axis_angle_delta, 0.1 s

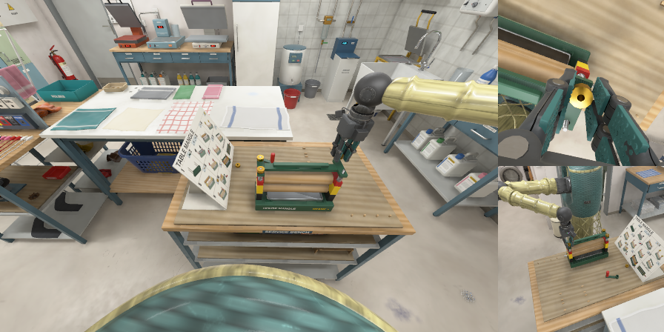R 667 -229 257, 0 0 -100, 23 -97 0, 23. Base. Camera 130 14 685, 69 12 -71, 17 -98 0

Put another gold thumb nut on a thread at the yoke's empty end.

position: 0.1 0.0 -0.2; gripper: 1.8
base: 0.0 0.0 0.0
